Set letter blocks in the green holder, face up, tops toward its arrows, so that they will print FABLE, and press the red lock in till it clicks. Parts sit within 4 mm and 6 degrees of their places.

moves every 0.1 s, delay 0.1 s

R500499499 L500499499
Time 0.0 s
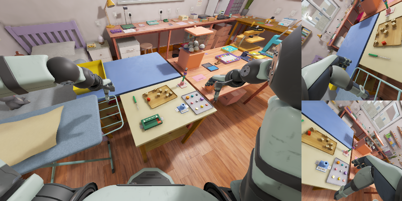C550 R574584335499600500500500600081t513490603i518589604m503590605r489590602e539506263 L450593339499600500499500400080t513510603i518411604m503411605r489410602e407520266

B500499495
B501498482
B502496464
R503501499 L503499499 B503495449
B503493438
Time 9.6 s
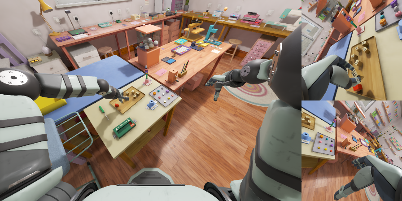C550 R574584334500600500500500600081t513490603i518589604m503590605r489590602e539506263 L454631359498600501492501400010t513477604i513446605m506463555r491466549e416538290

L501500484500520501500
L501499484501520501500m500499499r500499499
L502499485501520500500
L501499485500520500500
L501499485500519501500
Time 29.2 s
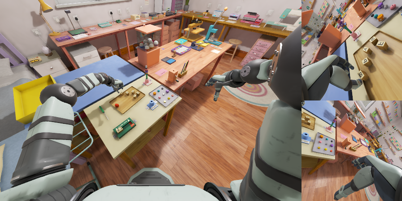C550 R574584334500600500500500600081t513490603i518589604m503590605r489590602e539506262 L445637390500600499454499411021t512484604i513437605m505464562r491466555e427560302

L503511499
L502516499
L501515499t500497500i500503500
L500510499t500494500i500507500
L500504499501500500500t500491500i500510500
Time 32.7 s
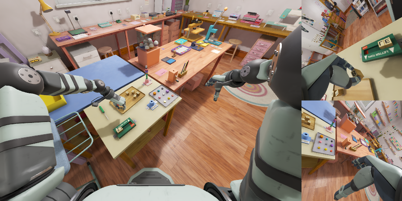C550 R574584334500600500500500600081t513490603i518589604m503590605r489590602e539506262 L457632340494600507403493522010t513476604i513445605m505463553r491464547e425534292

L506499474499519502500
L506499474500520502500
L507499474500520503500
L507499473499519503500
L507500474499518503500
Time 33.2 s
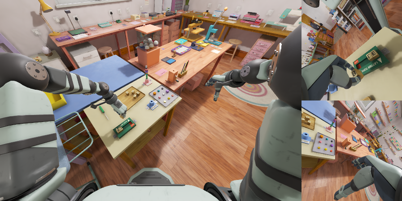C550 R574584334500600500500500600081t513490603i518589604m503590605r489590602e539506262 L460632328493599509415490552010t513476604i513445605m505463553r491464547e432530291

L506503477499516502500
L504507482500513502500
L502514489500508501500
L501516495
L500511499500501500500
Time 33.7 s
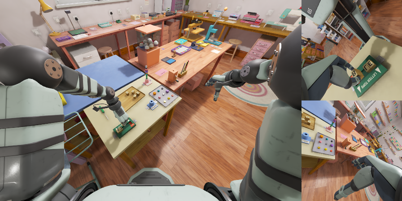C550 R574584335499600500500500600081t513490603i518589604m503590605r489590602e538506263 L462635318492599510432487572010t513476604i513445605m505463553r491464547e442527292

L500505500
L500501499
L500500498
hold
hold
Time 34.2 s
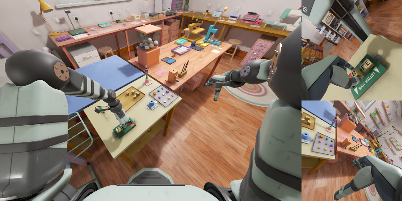C550 R574584334499600500500500600081t513490603i518589604m503590605r489590602e539506263 L462638317492599510432488573010t513476604i513445605m505463553r491464547e443530293

L500500499t500490497i502511497
L500501498
L499503496
L499503495
L499503495
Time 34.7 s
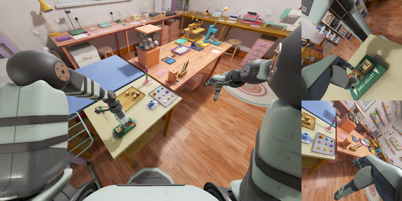C550 R574584334499600500500500600081t513490603i518589604m503590605r489590602e539506262 L462639316492599510432488573010t512476604i514445605m505463553r491464547e443530293

L500504495
L501505495
L501504497500500499500
L499504499497500497500
L497504500495500495500
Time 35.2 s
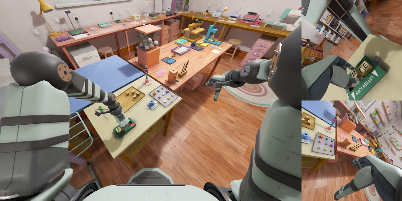C550 R574584334499600500500500600081t513490603i518589604m503590605r489590602e539506263 L462642315493599509432488573010t512477604i514446605m505463553r491464547e443531294

L496505500494500494500
L497504500495500495500t501492498i500507498
L498503499497500497500t500498500i500502500
L499502499t500501500i501500500
Li501500500
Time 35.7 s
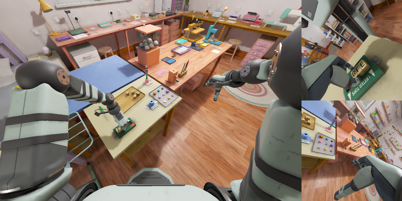C550 R574584334500600500500500600081t513490603i518589604m503590605r489590602e539506262 L461644315501600501432500573011t512478604i513445605m505463553r491464547e437537297

L500500499500500500500t500501500i500499500
Lt500501500
Lt500503500i500497500
hold
Lt500501500m500500502r500501502
L500497499t501503500i500496500m500500505r500501504
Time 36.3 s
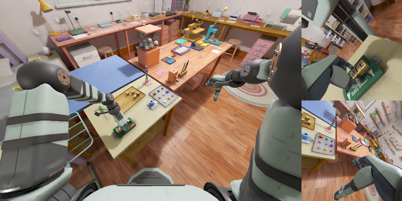C550 R574584334500600500500500600081t513490603i518589604m503590605r489590602e539506262 L461644315501600501432500573016t512481604i514442605m505463553r491464547e437537297

L500491499i499496500r500501504
L500481499m500500505r500501505
L501475502500497500500m500500504r500501504
L501476508500492500500m500501504
L502483514500488499500r500500502
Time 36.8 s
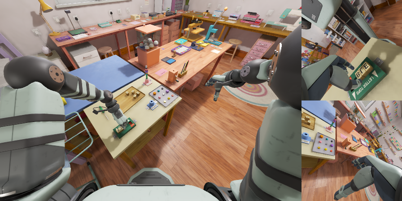C550 R574584334499600500500500600081t513490603i518589604m503590605r489590602e539506262 L461638316501600501431500572020t513483604i513438605m505463560r491466554e436533294

L502491520500484499500m500500501
L501497524499481500500
L501500525500480500500
L502500524500480500500
L503500523500480500500
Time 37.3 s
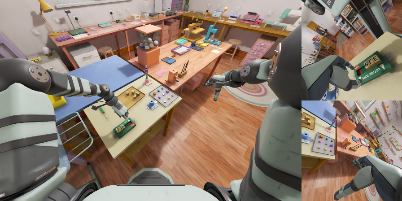C550 R574584334500600500500500600081t513490603i518589604m503590605r489590602e539506262 L462633328501600501411501546020t513484604i513437605m505463562r491466556e427535293

L502499524500480500500
L502499524501480500500
L502499524501480500500
L502500524500480500500
L502500525500480499500
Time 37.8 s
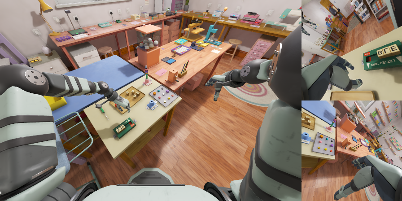C550 R574584334500600500500500600081t513490603i518589604m503590605r489590602e539506262 L463633340501600501401500514020t513484604i513437605m505463562r491466556e423538294

L503499524500480499500
L502499524501480500500
L502499524501480500500
L502499524500480500500
L503499524500480500500
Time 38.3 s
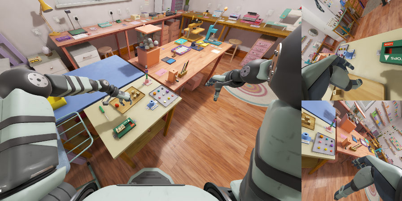C550 R574584334500600500500500600081t513490603i518589604m503590605r489590602e539506262 L464633353501600501403501477020t513484604i513437605m505463562r491466556e422542295

L503499524500480500500
L503499524501480500500
L502499524501480500500
L502499524500480500500
L502499524500480500500
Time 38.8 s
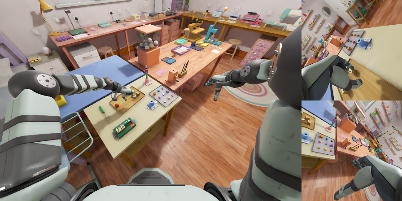C550 R574584334500600500500500600081t513490603i518589604m503590605r489590602e539506262 L465633366501600501417501444020t513484604i513437605m505463562r491466556e425544297

L502499525500480500500
L502499524500480500500
L502498524501480500500
L503499524501480501500
L502499525500480501500
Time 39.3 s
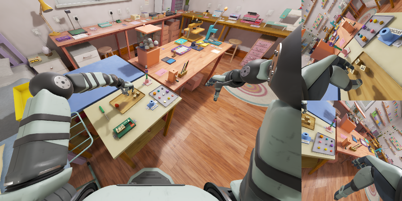C550 R574584334500600500500500600081t513490603i518589604m503590605r489590602e539506262 L466633380501600500443501418020t513484604i513437605m505463562r491466556e432548301

L503502524500481500500
L502507521500483500500
L501510516501486500500
L501508510501491500500
L501504504
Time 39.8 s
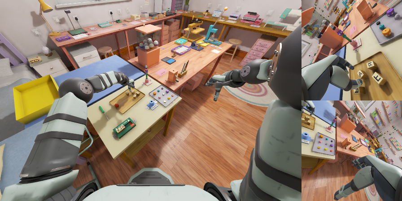C550 R574584334500600500500500600081t513490603i518589604m503590605r489590602e538506262 L467636392500600500472500404020t513484604i513437605m505463562r491466556e442557305

hold
hold
hold
L500504499500499500500
L500509501500498501500
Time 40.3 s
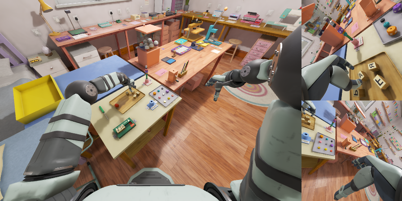C550 R574584334500600500500500600081t513490603i518589604m503590605r489590602e539506262 L468638393500600500475500403020t513484604i513437605m505463562r491466556e444559305

L500515501
L500518500i500501500
L500515498t500496500i500504500
L500508498t500493500i500508500
L500502499t500490500i500505500
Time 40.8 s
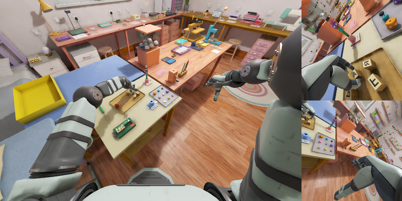C550 R574584334499600500500500600081t513490603i518589604m503590605r489590602e539506262 L468645393500600500477500403017t513482604i513440605m505463562r491466556e446565306

L500501498t500497500i500505500
L500500498t500501500i500501500
Lt500498499i500505499r500500499
Lt501492498i501509497m500500498r500500497
L500497498t501489498i501511497m500500497
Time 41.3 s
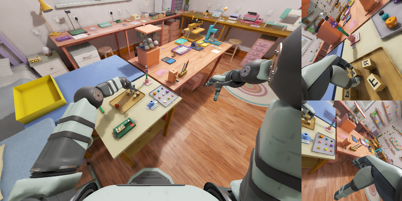C550 R574584334499600500500500600081t513490603i518589604m503590605r489590602e539506262 L468646394500600500477500403010t513477604i513445605m505463562r491466554e446566306

L500495498
L499485497t501489497m500500497r500500498
L499475495500499500500i502510497r500500498
L499470486501494500500m500500497r500500498
L500474473501489500500i502511497r500500498
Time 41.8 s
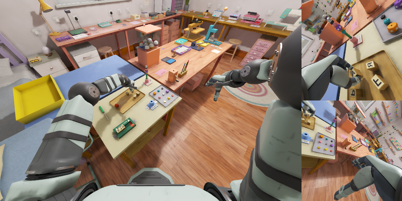C550 R574584334499600500500500600081t513490603i518589604m503590605r489590602e539506262 L468638391499600500480500402009t513476604i513445605m505463557r491466551e444556305

L500482459501485500500
L499492450502482501500m500500498r500499498
L499499446502480502500
L499501446502480502500
L500501446502480501500m500499498r500499498
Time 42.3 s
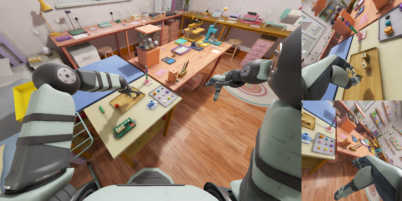C550 R574584334499600500500500600081t513490603i518589604m503590605r489590602e539506262 L467633367496600504512504401009t513476604i513445605m506463554r491465549e442537298

L500500446502480501500
L500500446502480501500
L500501446502480501500
L500501445502480501500
L499500446503479500500
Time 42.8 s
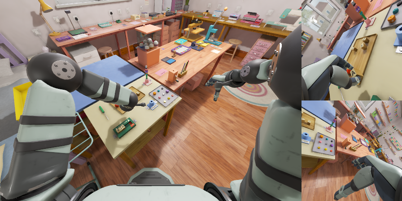C550 R574584334499600500500500600081t513490603i518589604m503590605r489590602e539506263 L466633343493600507542509410010t513476604i513445605m506462553r491464547e449532295

L499501449503480500500
L499503454502482500500
L499508467501487501500
L499514482501493501500
L499514492500497500500
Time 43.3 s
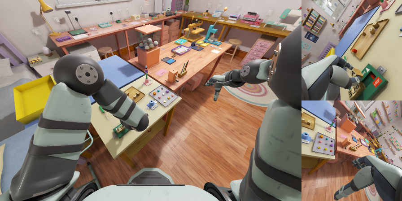C550 R574584335499600500500500600081t513490603i518589604m503590605r489590602e538506263 L465636321490599509566514426010t513476604i513445605m506462553r491464547e465533294

L500509498
L499504499
hold
hold
L500500499
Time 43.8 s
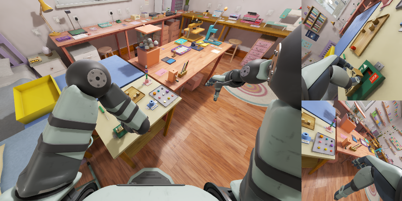C550 R574584335499600500500500600081t513490603i518589604m503590605r489590602e538506263 L465638320490599509567513427010t513476604i513445605m506462553r491464547e466535295

hold
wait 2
L499501498
L499503497500499500500
L498504496500499501500
L498504496
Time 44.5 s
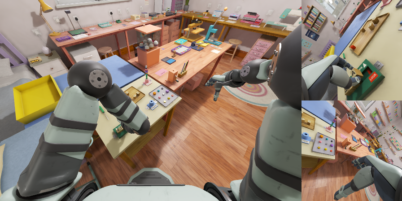C550 R574584335499600500500500600081t513490603i518589604m503590605r489590602e538506263 L465639320490599509568513428010t513476604i513445605m506462553r491464547e466536295

L498504496500499501500
L499504496
L500505497
L499505498499500498500
L498504499496500496500
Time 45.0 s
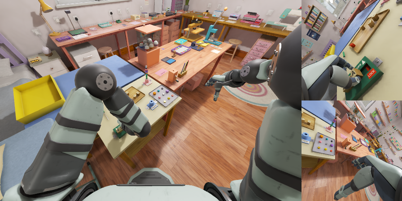C550 R574585335499600500500500600081t513490603i518589604m503590605r489590602e538506263 L465642318489599508568513428010t513476604i513445605m506462553r491464547e468539296

L496504500494500494500
L496504500494500494500
L497504499496500495500t500494499i500506499
L499503499t500499500i500501500
L500502499499500499500t500501500i500499500
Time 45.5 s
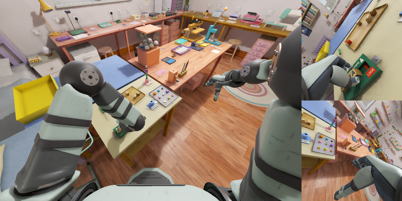C550 R574584335499600500500500600081t513490603i518589604m503590605r489590602e539506263 L464644318498600500569501428010t513477604i513445605m506462553r491464547e459538297

hold
L499501499499500500500t500501500i500499500
Lt500501500
Lt500504500i500496500
Lt500504500i500495500
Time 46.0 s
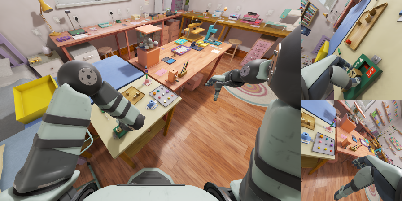C550 R574585335499600500500500600081t513490603i518589604m503590605r489590602e538506263 L464644318498600499569500428013t513479604i513443605m506462553r491464547e458537298

L500500498
L500498498t500506500i500493500m500501503r500501503
L500491499t500506500i500494500m500501506r500501504
L500480501500501500500t500503500i500497500m500501506r500500505
L501474507500504499500t500497500i500502500m500500506r500501506
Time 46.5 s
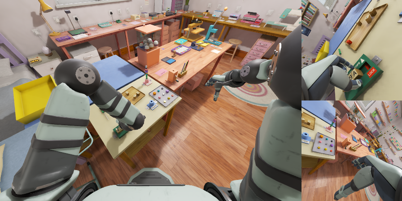C550 R574585335499600500500500600081t513490603i518589604m503590605r489590602e538506262 L464641318498600499569500427023t513485604i513435605m506463558r491465551e457534296

L502476517500508499500t500491499i500508499m500500503r500501504
L503484529500513500500t500498500i500502500m500500503r500501503
L504493538500517500500t500500501i500501500
L505498543500520499500
L505499544500521499500
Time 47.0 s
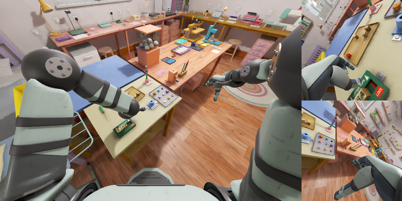C550 R574585335499600500500500600081t513490603i518589604m503590605r489590602e538506263 L466634334499600498549499413017t512482605i513439605m506464562r491466555e448530294

L504498545501521500500
L504499544501520500500
L505499544500520500500
L505499544500521499500
L505499544500521499500
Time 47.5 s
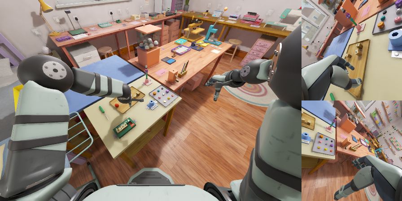C550 R574584334499600500500500600081t513490603i518589604m503590605r489590602e539506263 L469634356499600499518499402017t512482605i513439605m506464562r491466555e442533296

L504500544501521500500
L504503542501520500500
L505508538501518500500
L504510528501513500500
L502508515501508500500
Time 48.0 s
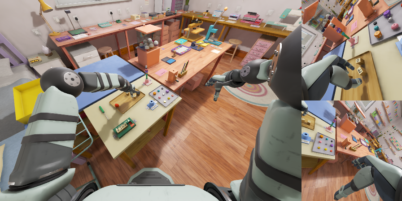C550 R574584334500600500500500600081t513490603i518589604m503590605r489590602e539506262 L472636378499600499484499401017t512482605i513439605m506464562r491466555e441544301

L500504505
L500500500
hold
hold
hold
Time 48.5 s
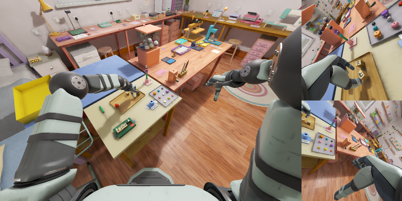C550 R574584334500600500500500600081t513490603i518589604m503590605r489590602e539506262 L472638381500600500479500402017t512482605i513439605m506464562r491466555e442548303

L501502499500500499500
L501506499
L501511499
L501514499500501500500
L501514499t500495500i500502501
L500508499t500494500i500506501
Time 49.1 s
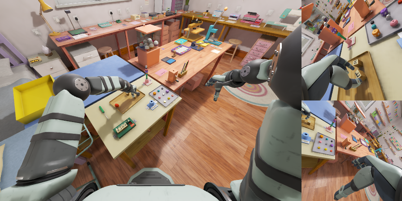C550 R574584334499600500500500600081t513490603i518589604m503590605r489590602e539506262 L473642381501600500479500402017t512482605i513439605m506464562r491466555e442552304

L500503499t500494500i500505500
Lt500495500i500507500
Lt500497499i500505499
Lt501493497i501509497m500500498r500500498
L499500499t501489496i502512496m500500497
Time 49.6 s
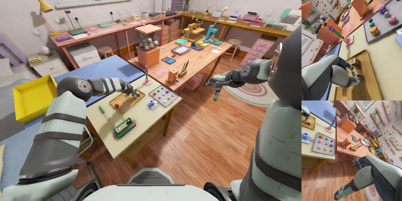C550 R574584334499600500500500600081t513490603i518589604m503590605r489590602e539506262 L473645381500600500479500402010t513477605i513444606m506464562r491466555e442553304

L499499499r500500497
L500496499m500500497
L500488498t501489497m500500497r500500498
L500478498r500500498
L500472495500503500500m500500497r500500498
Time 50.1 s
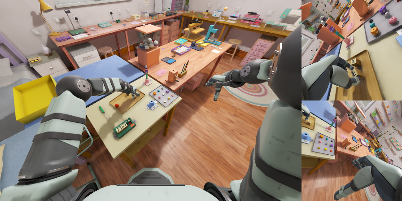C550 R574584334499600500500500600081t513490603i518589604m503590605r489590602e539506262 L473643381500600500479500402009t513476604i513445605m506463558r491466552e442552304

L500472490500509500500
L499479486501514500500m500500497r500499498
L498489483501518501500
L498497480500519501500
L499499480500520501500m500499499r500499498
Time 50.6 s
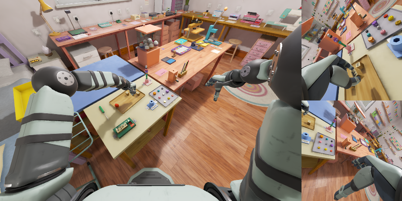C550 R574584334499600500500500600081t513490603i518589604m503590605r489590602e539506262 L472632376500600501461501408009t513476604i513445605m506463554r491465549e437542300

L499500480500520501500
L499500480501520501500
L499500479501520501500
L499499480500520501500
L499499480500521501500
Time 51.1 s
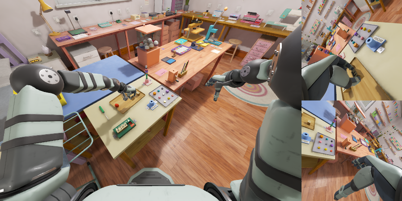C550 R574584334499600500500500600081t513490603i518589604m503590605r489590602e539506262 L472632366498600503431501428010t513476604i513445605m506462553r491464547e430539297

L500500480500521501500
L499499480500520501500
L499499480500520501500
L499499480500520502500
L500500480500520502500
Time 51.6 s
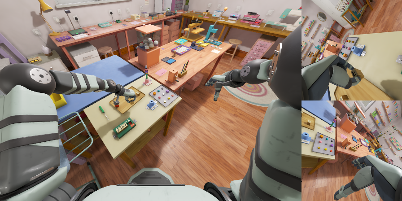C550 R574584334499600500500500600081t513490603i518589604m503590605r489590602e539506262 L471632356498600504409499458010t513476604i513445605m506462553r491464547e427538295

L500499481500520502500
L499499480500520502500
L499499480500520502500
L499499480500520502500
L500499481499520502500
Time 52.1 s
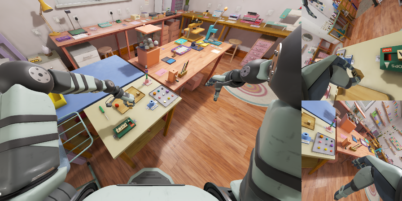C550 R574584334500600500500500600081t513490603i518589604m503590605r489590602e539506262 L470632346496600506400496494010t513476604i513445605m506462553r491464547e428536294

L500500481499520502500
L500500481500520502500
L499499480500520502500
L499499480500520502500
L499499480500520502500
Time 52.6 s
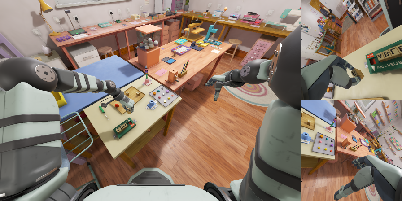C550 R574584334500600500500500600081t513490603i518589604m503590605r489590602e539506262 L470632336495600507406492534010t513476604i513445605m506462553r491464547e434533294

L499499480499520503500
L500499480499520503500
L500500481500519502500
L499502483500517502500
L499508486499514502500
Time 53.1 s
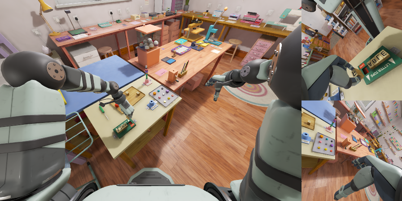C550 R574584334500600500500500600081t513490603i518589604m503590605r489590602e539506262 L469632327494599509422489562010t513476604i513445605m506462553r491464547e441530293

L499516491499509502500t502489497r500499500
L499518496
L500512499
L500506499
hold
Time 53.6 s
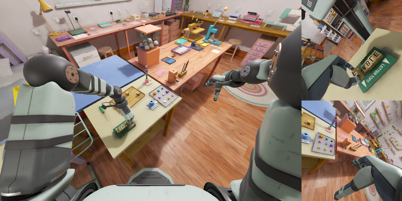C550 R574585334499600500500500600081t513490603i518589604m503590605r489590602e539506262 L469638323493599509432489573010t513476604i513445605m506462553r491463547e446533296

hold
hold
hold
L500500499
L499501497500501499500
L499503495
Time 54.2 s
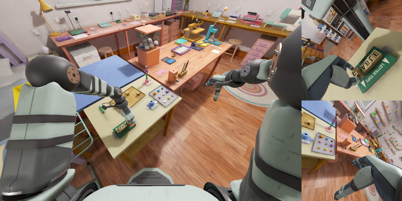C550 R574584334499600500500500600081t513490603i518589604m503590605r489590602e539506262 L469639323493599509432489573010t513476604i513445605m506462553r491463547e446534296

L499503495500501499500
L500504496
L501504496
L500505497498500498500
L498504499496500496500
